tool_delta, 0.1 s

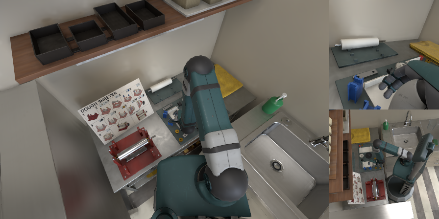R 61 867 467, -45 88 18, 37 0 93, 40, tips 15 22 124, 24 80 125, 6 73 125. Base. Camera 971, 0 85 53, 100 0 0

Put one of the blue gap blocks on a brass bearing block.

R496500517500500499496t500502500i500496500m500499500 B500500500
